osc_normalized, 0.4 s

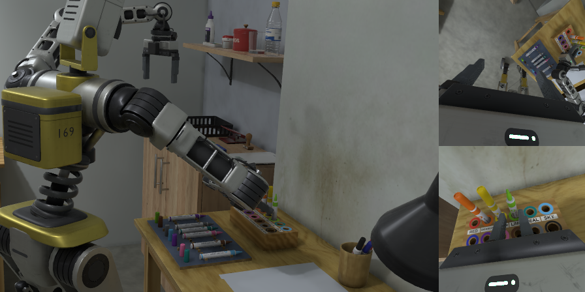R 536 -280 838, 72 -45 -53, -53 -85 0, 26. L 487 129 1200, 0 0 -100, 0 -100 0, 110. Base. Camera -841 -1046 1400, 80 55 -23, 58 -81 6

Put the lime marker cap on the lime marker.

[-0.336, 0.555, -0.014, 0.232, 0.373, -0.004, 0.53, 0.000, 0.000, 0.000, 0.000, 0.000, 0.000, -1.00, 0.000, 0.000, 0.000]
